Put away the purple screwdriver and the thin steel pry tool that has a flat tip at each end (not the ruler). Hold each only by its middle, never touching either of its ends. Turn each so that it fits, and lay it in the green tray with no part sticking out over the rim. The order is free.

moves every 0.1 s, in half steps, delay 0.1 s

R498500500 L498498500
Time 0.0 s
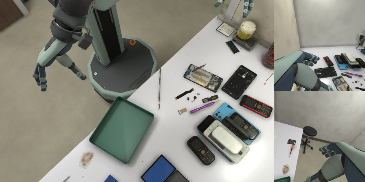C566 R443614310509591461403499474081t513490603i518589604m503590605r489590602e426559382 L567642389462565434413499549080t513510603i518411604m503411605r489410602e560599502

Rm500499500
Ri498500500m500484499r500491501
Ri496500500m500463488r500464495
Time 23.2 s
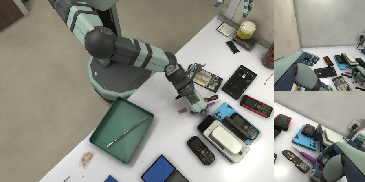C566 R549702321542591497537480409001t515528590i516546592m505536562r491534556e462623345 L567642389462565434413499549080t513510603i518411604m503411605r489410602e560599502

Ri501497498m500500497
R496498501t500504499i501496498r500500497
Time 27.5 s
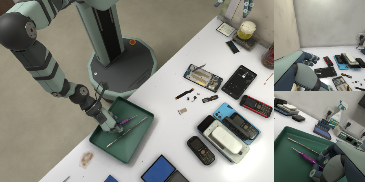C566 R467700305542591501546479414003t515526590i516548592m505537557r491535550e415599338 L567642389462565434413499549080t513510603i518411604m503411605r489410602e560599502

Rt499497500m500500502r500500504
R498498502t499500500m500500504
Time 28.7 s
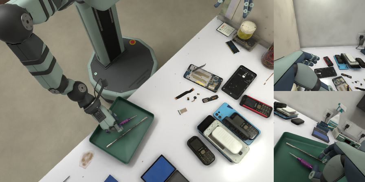C566 R467691305543590499546477414009t514524591i515555591m505536562r491534555e414592342 L567642389462565434413499549080t513510603i518411604m503411605r489410602e560599502

R491424518478500490500t499493500i499506500
R490434520471500486500t499490500i499509500
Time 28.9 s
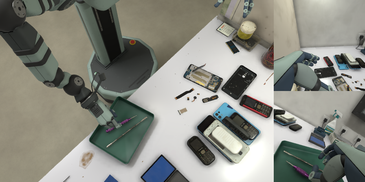C566 R467682307546588491545469416014t514521590i514558592m505536562r491534555e411587345 L567642389462565434413499550080t513510603i518411604m503411605r489410602e560599502

R490448520470498484500t499492500i499508500
R490456520471498486500
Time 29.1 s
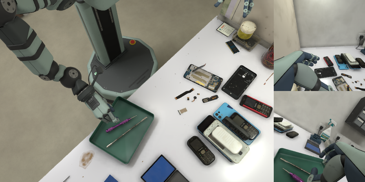C566 R466676309551584482543457421022t513515591i514564592m505536562r491534555e404588346 L567642389462565434413499550080t513510603i518411604m503411605r489410602e560599502

R490460518471500488500
R491466518475500487500
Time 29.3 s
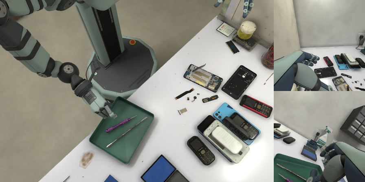C566 R465672310554580475541449425025t513513591i513566592m505536562r491534555e401589346 L567642389462565434413499550080t513510603i518411604m503411605r489410602e560599502

R493476514482500490500
R495484507489500494500
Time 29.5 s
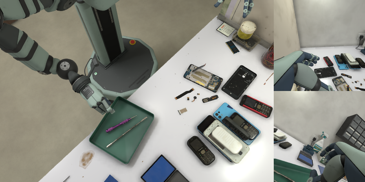C566 R465669312558575468539441430025t513513591i513566591m505536562r491534555e395594345 L567642389462565434413499550080t513510603i518411604m503411605r489410602e560599502

hold
hold
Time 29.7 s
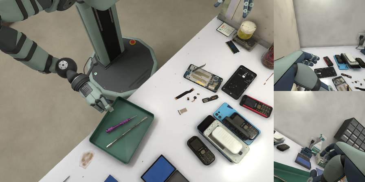C566 R464668312559573466538438432025t513513590i513566591m505536562r491534555e392596345 L567642389462565434413499549080t513510603i518411604m503411605r489410602e560599502

hold
hold
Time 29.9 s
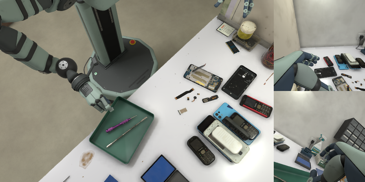C566 R464668312559573466538438432025t513513590i513566591m505536562r491534555e392596345 L567642389462565434413499549080t513510603i518411604m503411605r489410602e560599502

hold
hold
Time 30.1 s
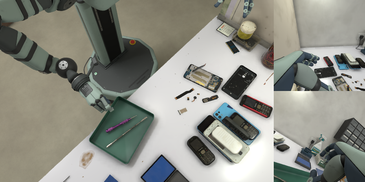C566 R464668312559573466538438432025t513513590i513566591m505536562r491534555e392596345 L567642389462565434413499549080t513510603i518411604m503411605r489410602e560599502

R498498502
hold
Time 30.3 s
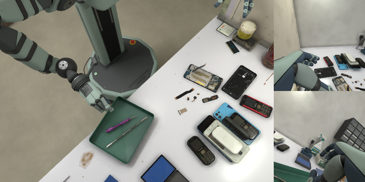C566 R464668312559573466538438432025t513513590i513566591m505536562r491534555e392596345 L567642389462565434413499549080t513510603i518411604m503411605r489410602e560599502

hold
hold
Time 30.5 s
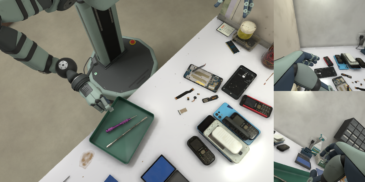C566 R464668312559573466538438432025t513513590i513566591m505536562r491534555e392596345 L567642389462565434413499549080t513510603i518411604m503411605r489410602e560599502

done
